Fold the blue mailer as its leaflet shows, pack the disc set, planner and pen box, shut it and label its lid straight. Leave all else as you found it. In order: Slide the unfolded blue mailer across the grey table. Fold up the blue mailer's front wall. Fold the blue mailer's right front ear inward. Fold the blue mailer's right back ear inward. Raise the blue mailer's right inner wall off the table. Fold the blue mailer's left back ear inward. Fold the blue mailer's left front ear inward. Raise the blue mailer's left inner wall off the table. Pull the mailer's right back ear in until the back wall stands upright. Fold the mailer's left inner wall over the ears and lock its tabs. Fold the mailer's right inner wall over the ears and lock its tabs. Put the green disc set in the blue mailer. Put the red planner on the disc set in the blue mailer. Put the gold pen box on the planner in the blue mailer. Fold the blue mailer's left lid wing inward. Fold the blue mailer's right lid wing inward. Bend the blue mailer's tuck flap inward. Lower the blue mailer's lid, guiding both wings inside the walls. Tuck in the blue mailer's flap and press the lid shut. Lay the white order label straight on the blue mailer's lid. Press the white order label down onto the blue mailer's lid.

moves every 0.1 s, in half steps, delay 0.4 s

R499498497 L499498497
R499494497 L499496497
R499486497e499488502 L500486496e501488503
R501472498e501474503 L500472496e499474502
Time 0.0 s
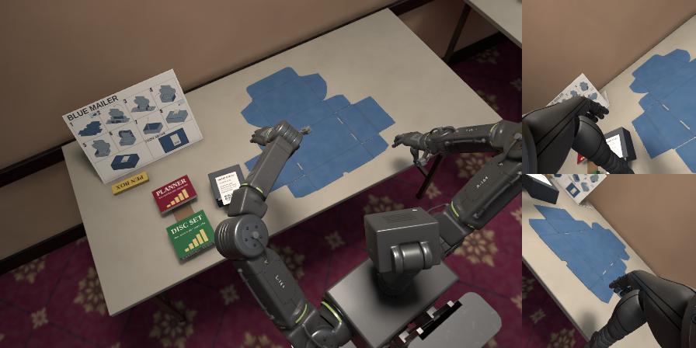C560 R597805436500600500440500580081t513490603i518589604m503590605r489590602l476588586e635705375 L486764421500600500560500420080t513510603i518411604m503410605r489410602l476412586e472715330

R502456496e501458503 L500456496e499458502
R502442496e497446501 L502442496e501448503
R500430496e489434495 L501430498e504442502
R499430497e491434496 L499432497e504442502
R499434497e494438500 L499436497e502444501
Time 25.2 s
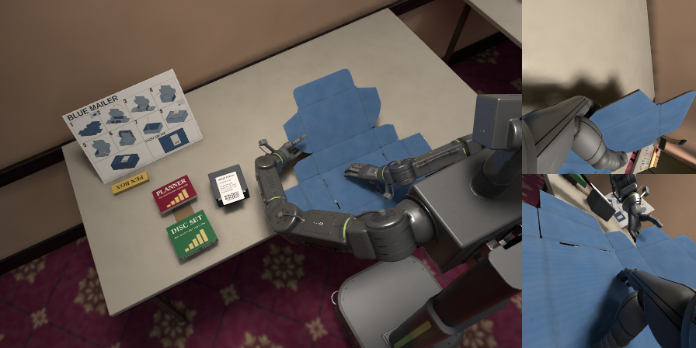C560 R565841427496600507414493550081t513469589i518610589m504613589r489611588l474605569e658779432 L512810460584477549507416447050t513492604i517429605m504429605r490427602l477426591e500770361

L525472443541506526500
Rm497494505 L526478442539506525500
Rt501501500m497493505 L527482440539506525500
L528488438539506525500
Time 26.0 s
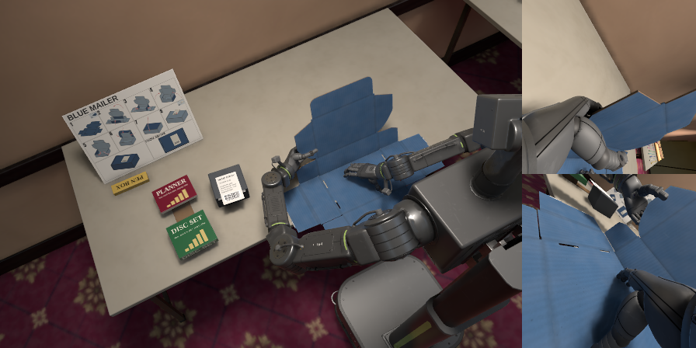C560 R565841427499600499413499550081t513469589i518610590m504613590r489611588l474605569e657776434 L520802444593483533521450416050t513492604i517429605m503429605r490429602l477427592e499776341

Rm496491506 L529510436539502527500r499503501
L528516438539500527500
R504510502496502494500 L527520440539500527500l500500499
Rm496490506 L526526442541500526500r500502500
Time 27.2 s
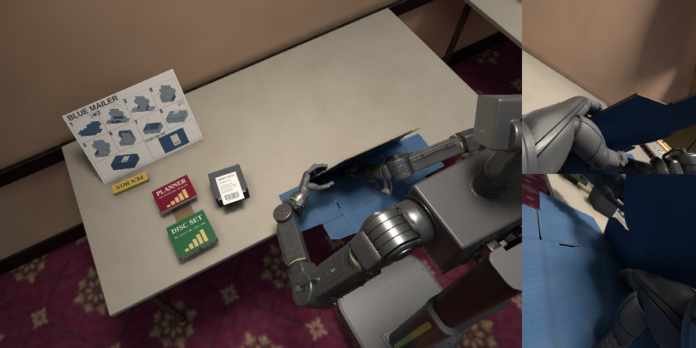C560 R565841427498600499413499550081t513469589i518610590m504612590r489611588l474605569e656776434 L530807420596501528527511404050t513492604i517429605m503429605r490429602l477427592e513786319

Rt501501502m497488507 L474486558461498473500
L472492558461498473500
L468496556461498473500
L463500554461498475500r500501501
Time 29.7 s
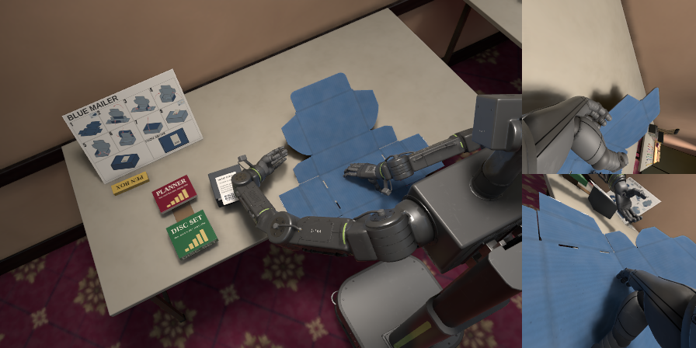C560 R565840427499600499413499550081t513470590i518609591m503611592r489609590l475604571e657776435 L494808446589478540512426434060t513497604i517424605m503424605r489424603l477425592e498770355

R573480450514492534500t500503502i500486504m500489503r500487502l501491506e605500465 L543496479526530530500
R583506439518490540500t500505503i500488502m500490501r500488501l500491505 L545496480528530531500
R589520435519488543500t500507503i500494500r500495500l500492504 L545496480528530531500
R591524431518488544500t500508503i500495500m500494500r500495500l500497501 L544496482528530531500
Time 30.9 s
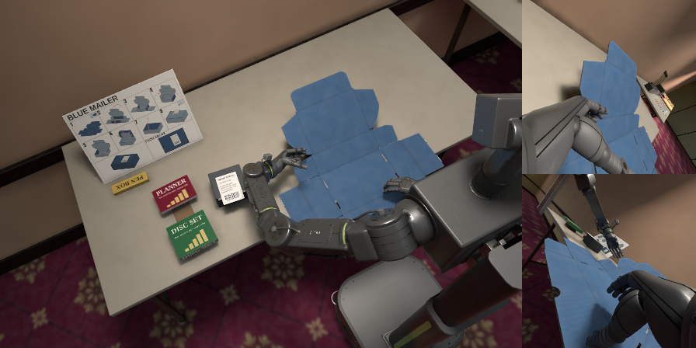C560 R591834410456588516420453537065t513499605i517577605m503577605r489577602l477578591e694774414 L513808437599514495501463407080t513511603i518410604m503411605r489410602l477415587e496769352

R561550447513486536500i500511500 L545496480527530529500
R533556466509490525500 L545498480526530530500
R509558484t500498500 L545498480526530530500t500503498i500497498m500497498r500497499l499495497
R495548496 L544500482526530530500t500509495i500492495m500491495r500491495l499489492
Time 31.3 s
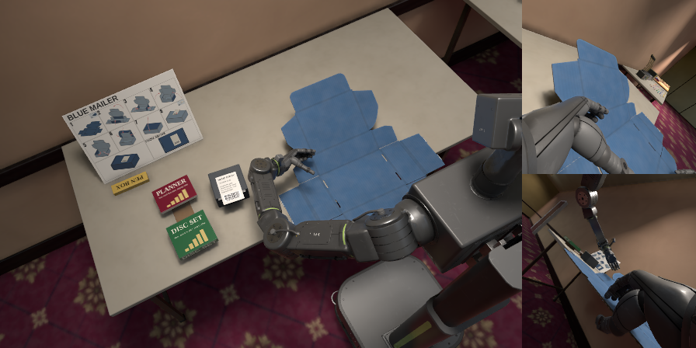C560 R605839400436574521430433525035t513521604i517565605m503571605r489577602l477579590e700773408 L520808433593532483490477403080t513511603i518410604m503411605r489410602l477415587e495769349

R491536501 L543502485527530529500t500513493i500490494m500487492r500490494l499486489e492492499
L543506490527530529500t498516489i500483488m500487491r500485489l498486487
R497510501 L542510492527530529500t500512491i500484488m500487491r500489492
L544512494528530531500m500491493r500492494
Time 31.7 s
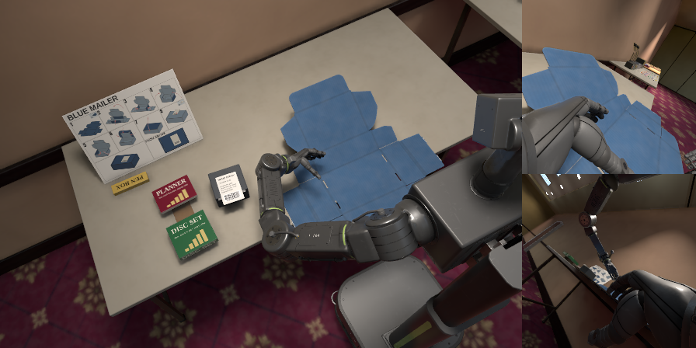C560 R611847393424561521441421517062t513502604i517576605m503577605r489577602l477579590e695779404 L526808430583550475477489403080t513511603i518410604m503410605r489409602l477414587e494768347

L542516498528530531500t501503496i500495495r500495496
L541520500528530531500l499497497
L540522503527530529500t500501499
L539524505527530529500l499497496
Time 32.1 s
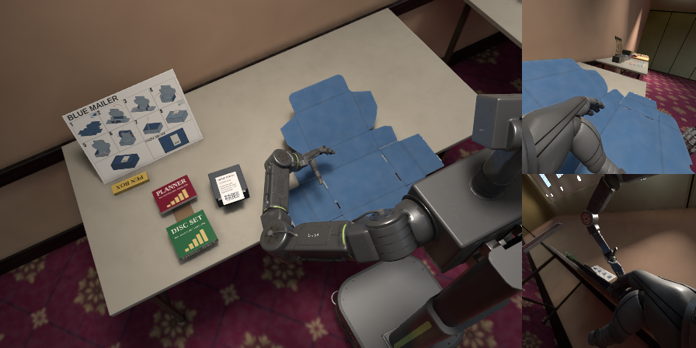C560 R610852393424561521441421516062t513502604i517576605m503577605r489577602l477579590e692782403 L533810428569566471463498407080t512528592i517395595m503394595r489394591l476399575e493767347

L538526507527530529500l499498497
L538526507528530531500
L538528507528530531500
L538528507528530531500
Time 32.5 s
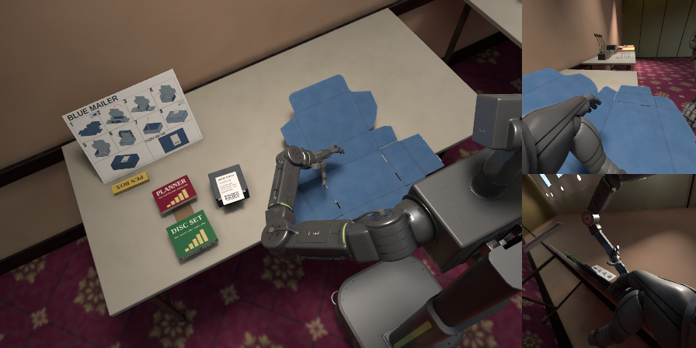C560 R610852394424561521441421516062t513502604i517576605m503577605r489577602l477579590e692782404 L539814428550582472446505416080t513531589i517390590m503389591r489389587l475397572e494768350

L538530507527530529500
L538532507527528529500
L538534507527530529500
L538544507528530531500
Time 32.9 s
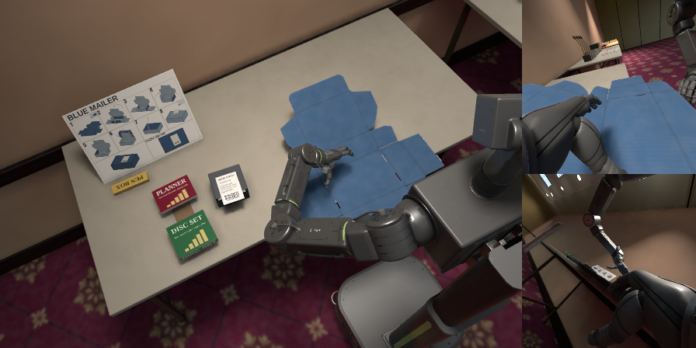C560 R610852394424561521441421516062t513502604i517576605m503577605r489577602l477579590e692782404 L544818429533592478433506426080t513531589i517390590m503389591r489389587l475397572e496769352

L536554506527528529500
L528574505521522522500
L519588501514514514500
L509580499
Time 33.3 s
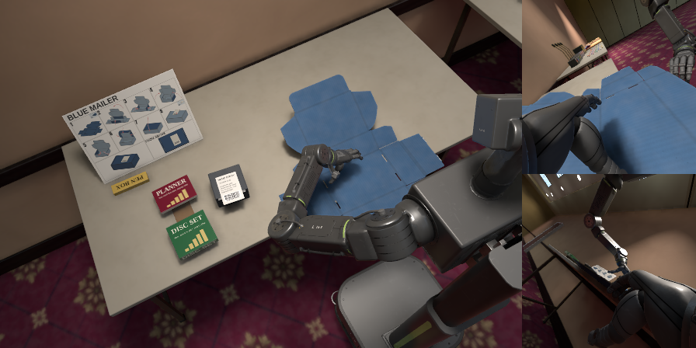C560 R610852394424561521441421516062t513502604i517576605m503577605r489577602l477579590e692782404 L549823431515598488421505438080t513531589i517390590m503389591r489389587l474397572e498771355

L505560498
L501538498
L501522498
Lt499500500
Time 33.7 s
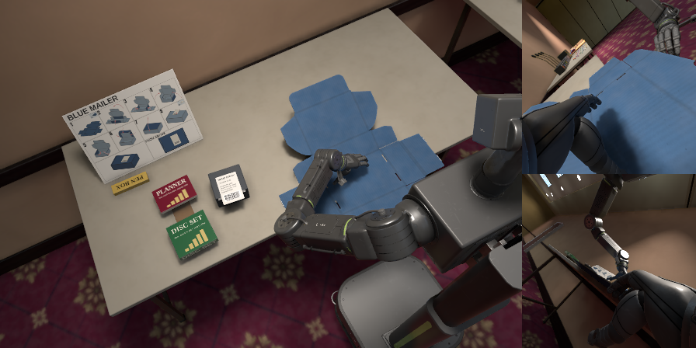C560 R610852394424561521441421516062t513502604i517576605m503577605r489577602l477579590e692782404 L553834433502600499414501450080t513531589i517390590m503389591r489389587l474396572e503774358

L499514497m500502502
Lt499499500
Lm500503503
Lm500503504
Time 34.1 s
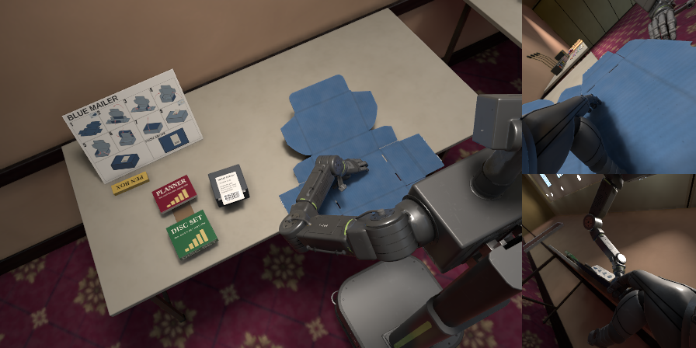C560 R610852394424561521441421516062t513502604i517576605m503577605r489577602l477579590e692782404 L554841433501600501413501451080t513532589i517390589m503388589r489389587l474396571e505777358

Li501501501
Lt500499501m500504505
hold
R499500502 Lm500505504
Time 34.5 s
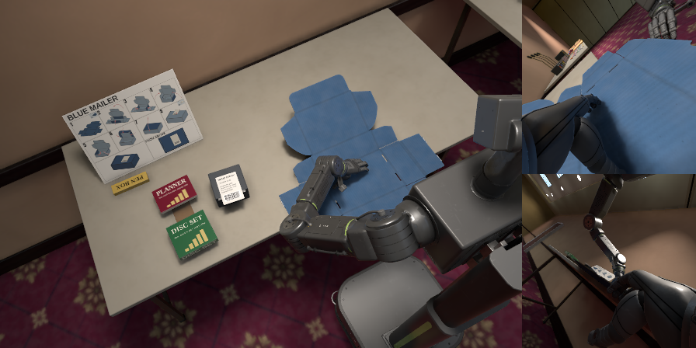C560 R610852393424561521441421516062t513502604i517576605m503577605r489577602l477579590e692782404 L554841433500600501413501451080t513532588i517389589m503387589r489389587l474396571e506777358

R497502503 Lm500505504
Lm500506504
Lt499499502
Lm499506505
Li500501501
Lm499507505
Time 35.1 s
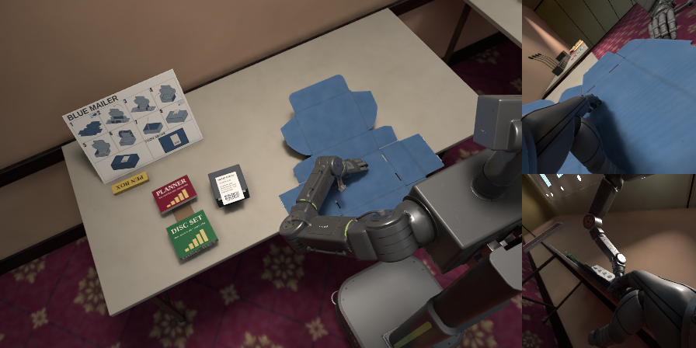C560 R610852394424561521441421516062t513502604i517576605m503577605r489577602l477579590e692782404 L554841433501600502413502451080t513532588i518390590m504388590r489389587l474396571e505777358

hold
R497498501 Li499501500
R492498503 Lm500508505
R481498509
R468500515
R457500521 Lt500498501i500499500m500509505
R451502523 L499514497
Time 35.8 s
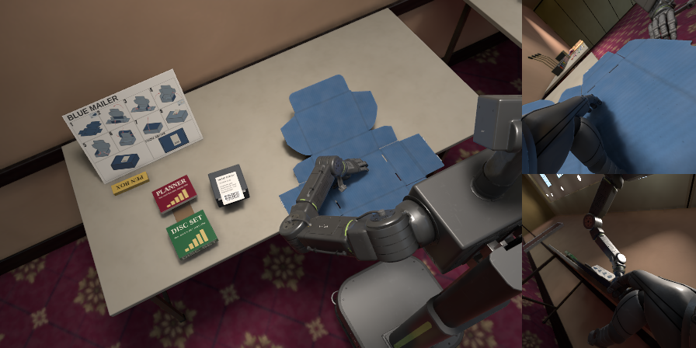C560 R609852394424561521441421516062t513502604i517576605m503577605r489577602l477579590e691782404 L554841433501600502413502451080t513532589i517390590m503388590r489389587l474395571e505777358

R457498521501500498500 Lm500509506
R470494509498498495500r499502500 Lt500498502
R485480500497496492500
R496458498496494488500r499503499 Lm502510506
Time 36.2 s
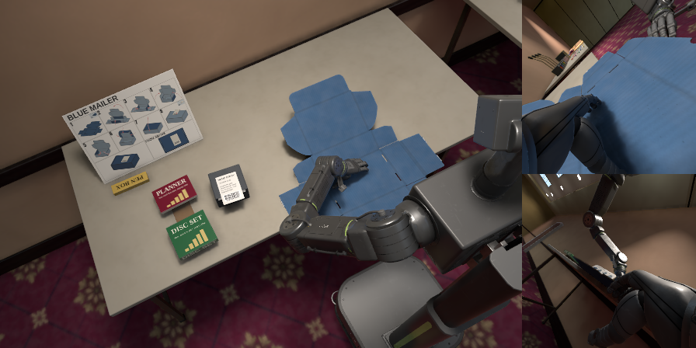C560 R605852396424561521441421516062t513502604i517576605m503577605r490576602l477579590e690783404 L554841433501600502413502451080t513532588i517390590m503388590r489389587l474395571e505777358

R498438504496492483500 Lm502510506
R497426514496494479500
R492424525495496474500r500504499 Lt500498503m503510506
R486426535493498469500r500505499 Li501501500m503511506
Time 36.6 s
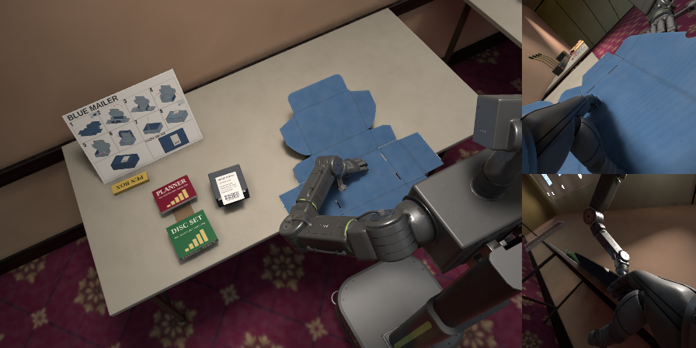C560 R600851397425563520439422517062t513502604i517576605m503577605r489575603l477579590e688784406 L554841433501600502413502450080t512532588i517389590m502388590r489389587l474395571e506777358

R482434543493498465500
R481442546491500459500r500505499
R476450547489504459500 Lm504511506
R472456547487510458500
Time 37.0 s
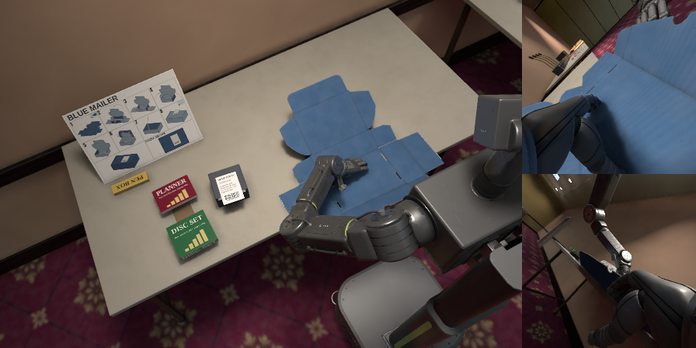C560 R600841400433572516430431517062t513502604i517576605m503577605r489575602l477579590e696776410 L554841433501600502413502450080t512532588i517389590m502388590r489389587l474395571e505777358

R468468547486514460500r500502500 Lm504512507
R466482551487518458500r500501500l497506498
R467500554487518458500r500498501l496507498 Lt501498502m505512507
R466516557486518460500l495507497 Lm505513507
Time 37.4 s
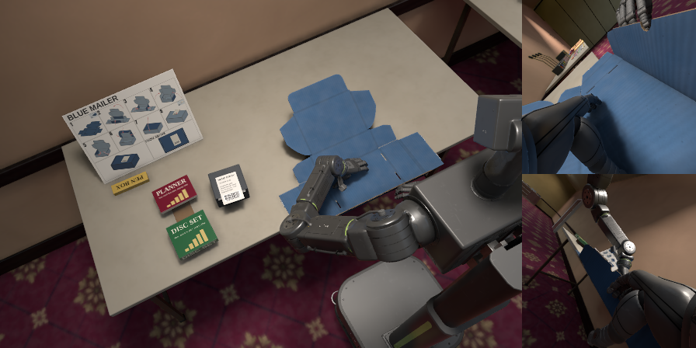C560 R598833407451586513417449522062t513502604i517576605m503577605r489579602l479574592e701769412 L554841433501600502413501450080t512531589i518390589m502388590r489389587l474395571e506777358

R478516543489510469500r499498501l495506498
R498504510495498485500l498503499
R521492476501488498500l501499500
R536490450503480508500 Lm504514507
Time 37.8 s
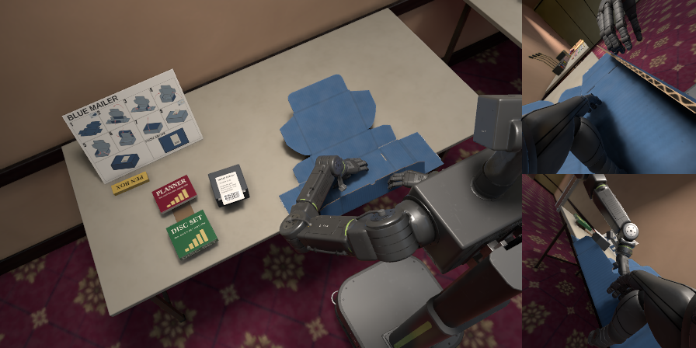C560 R593829415470595510411469533062t513502604i517576605m503577605r490578602l478578591e696768421 L554841433501600502413502450080t513531589i518390590m502388590r489389587l474395571e506777358

R549500440505474509500r498501500
R557514439503470508500r500501500l500501500
R563528448500468504500 Lt499497502m504514507
R563540457499470502500r501500500l499500500
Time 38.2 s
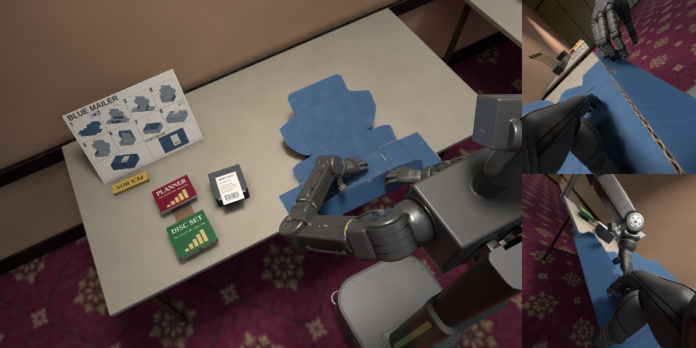C560 R592829416478597507408477532062t513502604i517576605m503577605r490577603l476580590e691767426 L554841434501600502413502450080t513532589i518390590m503388590r489389587l474395571e506777358

R558542465500474500500l500497501
R545536475501480498500l500498501 Lm504515507
R531524482
R517514490498494499500 Lt499497503
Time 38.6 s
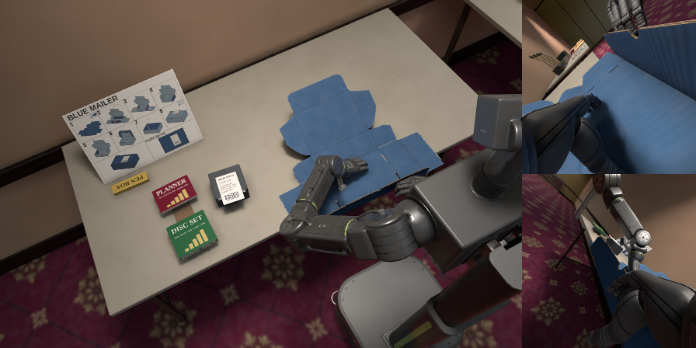C560 R601831407472596505406472516062t513502604i517576605m503577605r489578603l477580590e699764421 L554841434501600502413502450080t513532588i518390590m503388590r489389587l474395571e506777358

hold
hold
hold
Lm504515507
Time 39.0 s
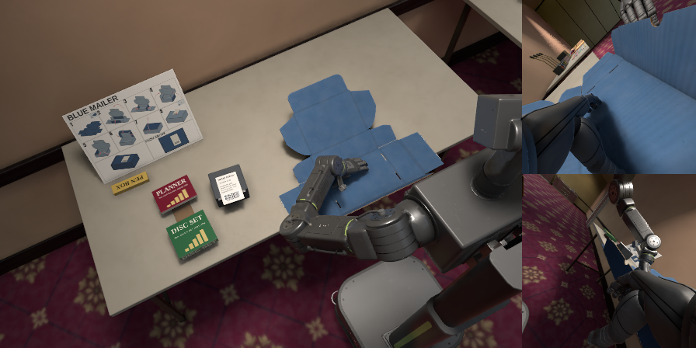C560 R608836403472596502404472506062t513502604i517576605m503577605r490577603l477578591e703761418 L554841434501600502413502450080t513532588i518390590m503389590r489389587l474395571e506777358

hold
Lt499497504m504516507
hold
R496498498 Lt499496504
hold
Lm504515507
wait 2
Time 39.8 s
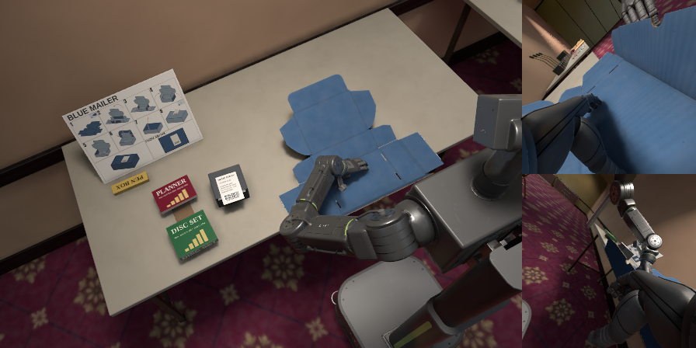C560 R608837403472596501404472506062t513502604i517576605m503577605r490577603l477578591e703761418 L554841434501600502413502450080t513531589i518390590m504390590r489389587l474395571e506777358

R513500505500498500500 Lt500497503
R529498514 Lm502513507
R557498530501496498500
R578496541501494498500 Lm501512507
R582496542501492498500
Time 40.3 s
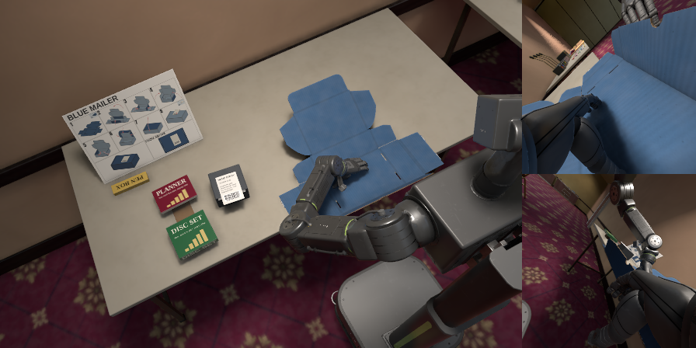C560 R608836403472596501404472506062t513502604i517576605m503577605r490577603l477578591e703761418 L554841433501600502413502450080t513531589i518390590m505391591r489389587l474395571e505777358

R574496537
R562498532501494498500e543478433 Lm500511507
R560498529501494498500e538488423
R553494539502496496500e529488440 Lt500497502m500510506
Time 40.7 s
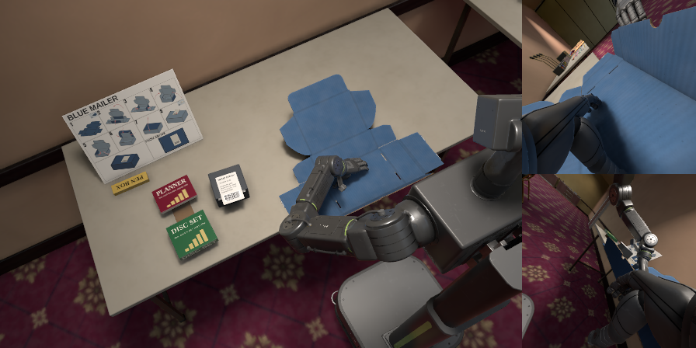C560 R617836407472596501404472504062t513502604i517576605m503577605r490577603l477578591e708756416 L554841433501600502413502450080t513531589i518390590m505391591r489389587l474395571e505777358

R538484555502498496500e517482475 Lm500510506
R515474569e504480510
R493468575e494484530 Lm500509506
R476468574e487490542
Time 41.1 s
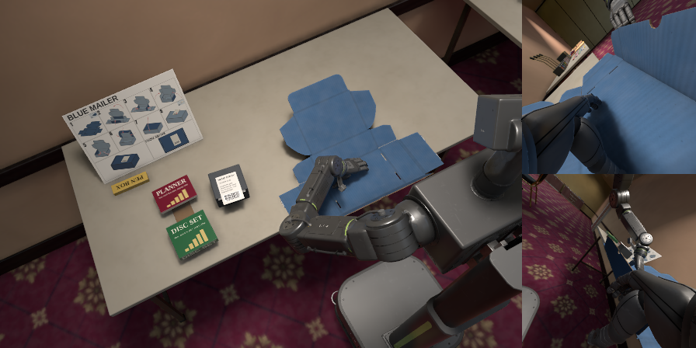C560 R626835412472596499404472500062t513502604i517576605m503577605r490577603l477578591e715751407 L554841433502600502413503450080t513531589i518390590m505391592r489389587l474395571e505777357

R460468570500504500500l500501500e482498544
R445470560500510500500e475510544 Lm500508505
R435472549500514500500l499501500e473518539
R424474533501510498500e469536528 Lm499508505
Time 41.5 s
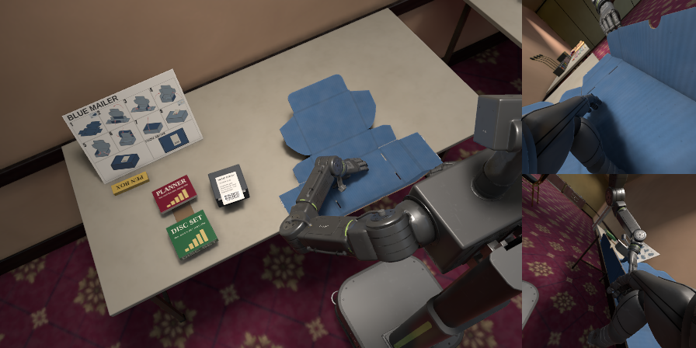C560 R629832422474596500404474499062t513502604i517576605m503577605r490577603l477578591e716748405 L554841433502600502413503451080t512531589i518390590m504391592r489389587l474395571e505777357

R416476520500504496500r499501499e465554516 Lm499507505
R419480503500490489500e460564514 Lt501497503
R426482491502476486500 Lm499506504
R436488476501466481500
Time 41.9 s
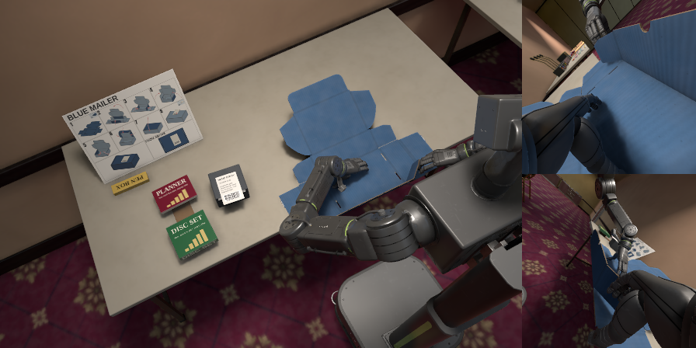C560 R621827431474597501403474504062t513502604i517576605m503576605r490577603l477578591e713749412 L554841433502600502413503451080t512531589i518390590m504391592r489389587l474395571e505777357

R444494457502462479500
R452504443503462477500i500503500 Lm499506504
R461514432504466476500i501503500 Lm499505504
R474500463504476480500i501503500
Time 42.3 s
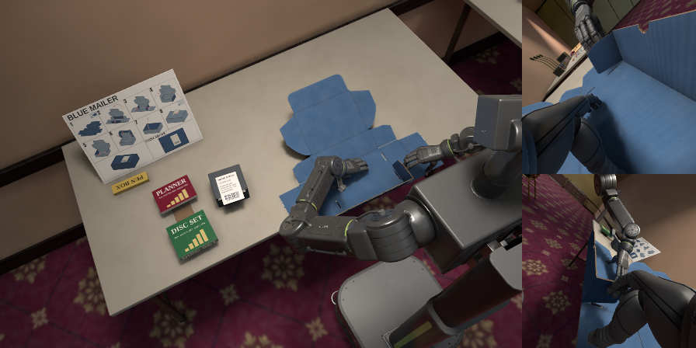C560 R609824432479598499402479497061t513502604i517575605m503577605r489577602l477578591e707758415 L554841433502600502413503451080t512531589i518390590m504391592r489389587l474395571e505777357

R487472516503486486500
R507452568 Lt501497503m499505504
R526452599502502496500
R543462615501506498500 Lm499504504
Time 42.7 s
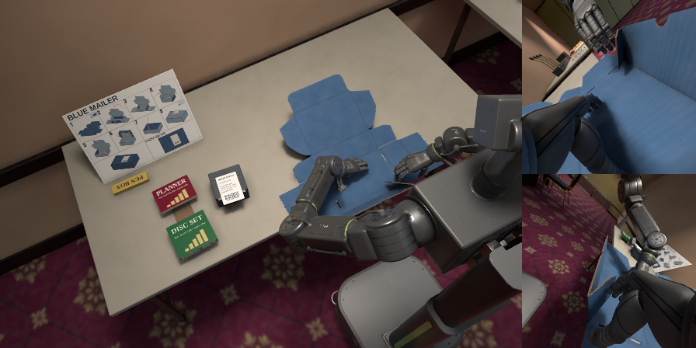C560 R602825423492600498403492478062t513502604i517576606m503577605r489577602l477578591e699767417 L554841433502600502413502451080t513531589i518390590m504391591r489389587l474395571e505777357

R554474622501508498500
R554490626501510498500i500499500 Lm498504504
R549508628501510498500
R541526627501510498500e479496524
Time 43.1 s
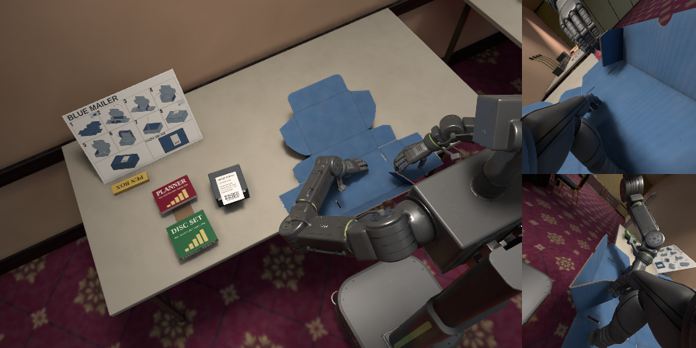C560 R603819433497600499403497475063t513502604i518577606m503577605r489577602l477578591e696766422 L554841433501600502413502451080t513531589i518390590m504390591r489389587l474395571e505777357

R532538628501510498500e464506529 Lm498503503
R519544627501510498500
R506546628501510498500
R487546627501510498500 Lt502497502
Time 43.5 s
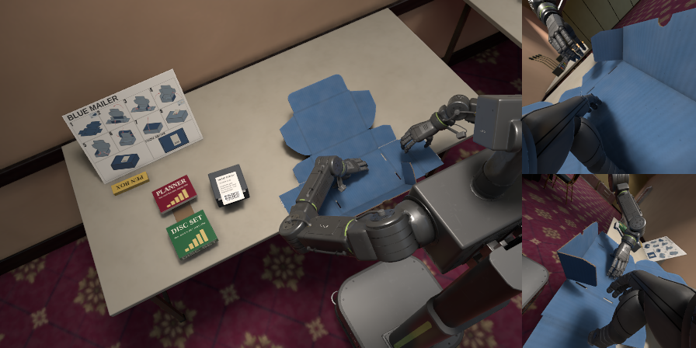C560 R611818453498600499402497479062t513502604i518577605m503577605r489577602l477578591e698761425 L554841433501600502413502451080t512531589i518390590m504390591r489389587l474395571e505777357

R471546624503510499500
R456544618503508497500 Lm498502503
R444544609503508497500
R433540578503506497500 Lt501498503
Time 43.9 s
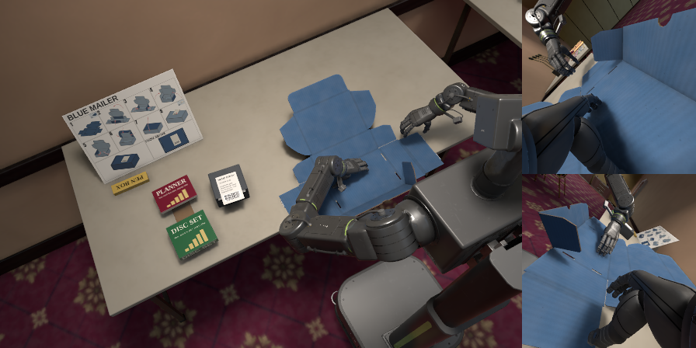C560 R614824473498600499401498484062t513502604i518577605m503577605r489577602l477578591e691763430 L554841433501600502413502451080t512531589i518390590m504390591r489389587l474395571e505777357

R424536533
R439524490
R467508458503498499500
R502488442501492503500
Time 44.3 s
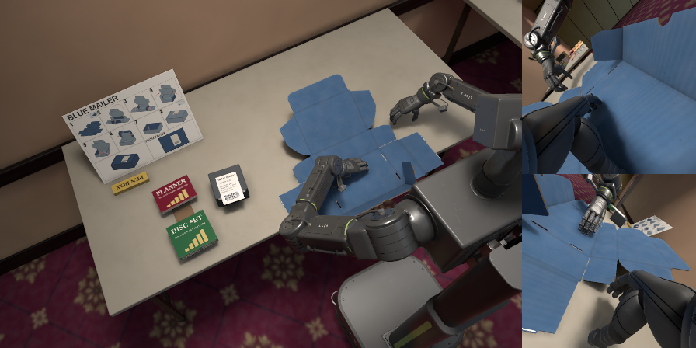C560 R607832493498600499401498489062t513502604i518577605m503577605r489577602l477578591e667768439 L554841433501600502413502451080t513531589i518390590m503389591r489389587l474395571e505777357

R528472438500486506500
R540466434498480510500 Lm499504504
R542468431497472514500
R530470426494468515500
